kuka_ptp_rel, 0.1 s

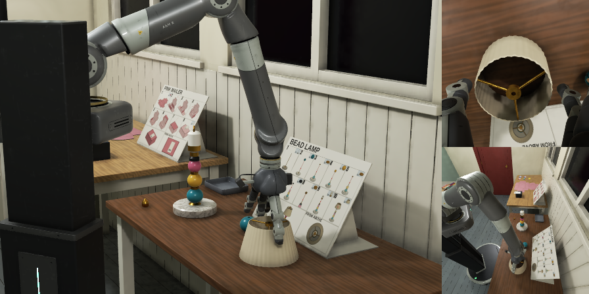R joints 51 60 -2 103 2 20 -101, 364 -406 91, 0 0 -100, 80 60 0, 152, tips 0 -89 176, 30 125 157, 0 86 178, -30 122 159. Torso joints 904. Base. Camera -1378 -1000 749, 90 38 -23, 39 -92 0

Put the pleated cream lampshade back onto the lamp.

GRIP(131.6)
SET_thumb({thumb_x 0.0, thumb_y 3.9, thumb_z 0.1})
SET_middle({middle_x 0.0, middle_y -4.3, middle_z 0.0})
